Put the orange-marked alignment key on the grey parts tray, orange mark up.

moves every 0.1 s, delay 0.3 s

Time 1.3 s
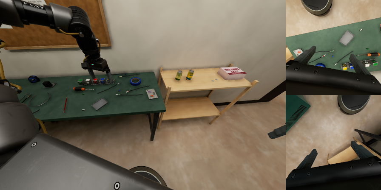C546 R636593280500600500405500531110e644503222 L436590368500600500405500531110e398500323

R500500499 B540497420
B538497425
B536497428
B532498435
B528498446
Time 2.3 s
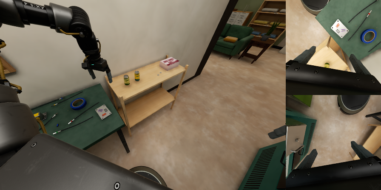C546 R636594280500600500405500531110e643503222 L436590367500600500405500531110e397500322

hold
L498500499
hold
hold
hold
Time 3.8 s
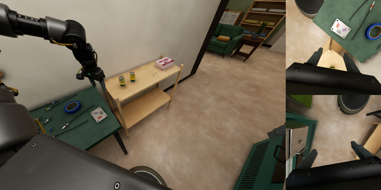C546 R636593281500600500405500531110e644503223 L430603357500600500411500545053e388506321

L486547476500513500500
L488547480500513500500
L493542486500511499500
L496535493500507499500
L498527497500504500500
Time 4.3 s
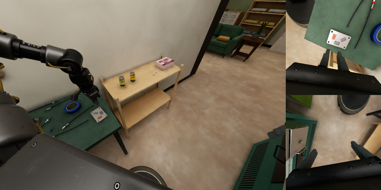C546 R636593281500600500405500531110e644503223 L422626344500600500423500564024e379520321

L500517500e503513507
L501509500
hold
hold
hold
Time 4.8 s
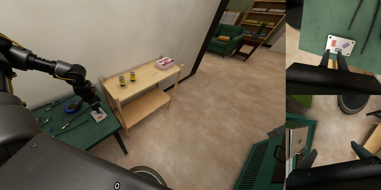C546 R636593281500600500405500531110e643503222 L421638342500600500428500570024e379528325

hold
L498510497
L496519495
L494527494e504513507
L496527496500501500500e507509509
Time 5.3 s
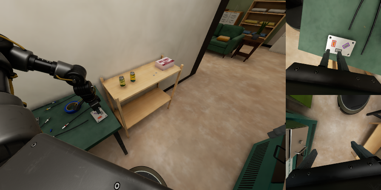C546 R636593281500600500405500531110e643503223 L421639342500600500428500570024e379528325

L497525497e509509510
L500520498e510507510
L500514500e509502508
L500509500e510500507
L499505500
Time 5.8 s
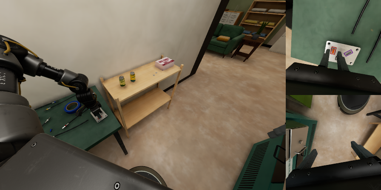C546 R636593281500600500405500531110e644503222 L420652340500600500429500570024e383534329

L500502500
hold
hold
L500502500500500500476
hold
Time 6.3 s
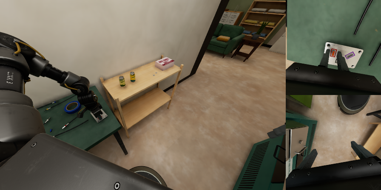C546 R636593281500600500405500531110e643503223 L420654340500600500429500570024e385534331

hold
hold
L499502500
hold
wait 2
L499496500
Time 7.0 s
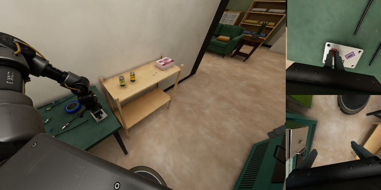C546 R636593281500600500405500531110e643503223 L420654340500600500429500570007e385534331

L499490499
L498481498
L495476495
L486477486
L474483476
L464492467
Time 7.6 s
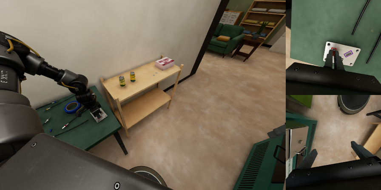C546 R636593281500600500405500531110e644503222 L419648339500600500429500570007e382529328

L459497463e452511449
L460501462e461506452
L462501463e475492460
L463501464e489476470
L461500463e495470473
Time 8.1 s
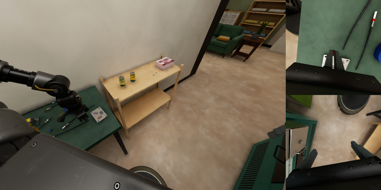C546 R636593281500600500405500531110e644503223 L403644324501600500429500570007e363531306

L459500461e498470475
L456500459
L455501458
L455501458
L455501458
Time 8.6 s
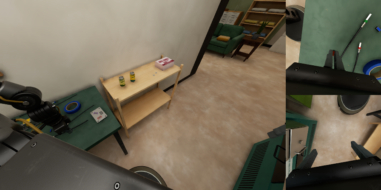C546 R636593281500600500405500531110e643503223 L383644306500600500429500570007e359518293

L456500457
L457500458
L456501457
L456501459
L457501459
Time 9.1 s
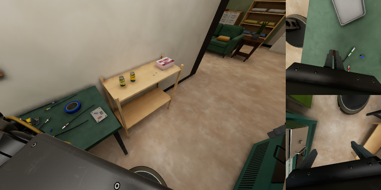C546 R636593281500600500405500531110e643503223 L362644286500600500429500570007e358512283

L461503463
L468507469
L478512479
L488515489
L496513496
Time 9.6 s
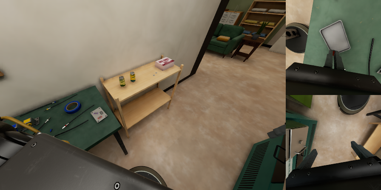C546 R636593281500600500405500531110e644503223 L343646267500600500429500570007e355515278

L499507499
hold
L500500500
L501500500
L500501500
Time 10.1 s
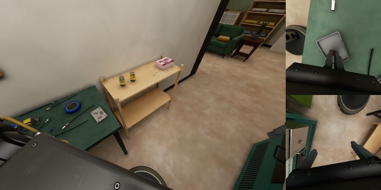C546 R636593281500600500405500531110e644503222 L339650264500600500429500570007e352521277

L500506500
L500511500
L501512500
L500509500500500500517
L500505500
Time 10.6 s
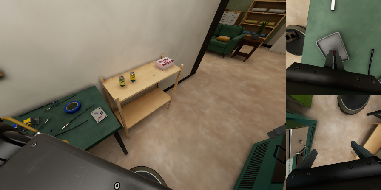C546 R636593281500600500405500531110e643503223 L339653264500600500429500570007e352523278

hold
hold
hold
hold
L500490500
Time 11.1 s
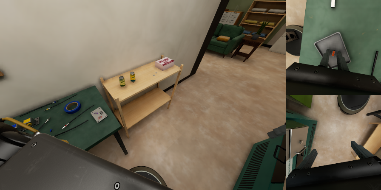C546 R636593281500600500405500531110e643503223 L339655264500600500429500570024e351525278

L500480500
L502467499
L505460499
L506457499
L508462500
L507470500
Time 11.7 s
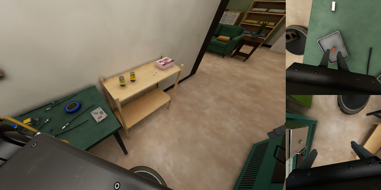C546 R636593281500600500405500531110e644503223 L340644264500600500429500570024e355514277

L506478500
L503488500
hold
hold
hold
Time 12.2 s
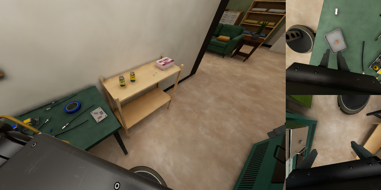C546 R636593281500600500405500531110e643503223 L343631264500600500429500570024e361502276

hold
hold
hold
hold
hold
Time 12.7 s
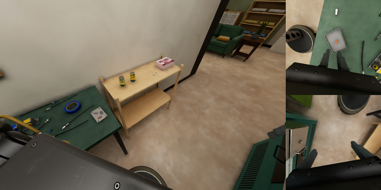C546 R636593281500600500405500531110e644503223 L343630264500600500429500570024e362501276

hold
hold
hold
hold
hold
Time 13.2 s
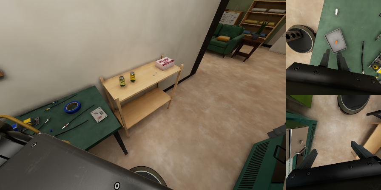C546 R636593281500600500405500531110e644503223 L343630264500600500429500570024e362501276

done
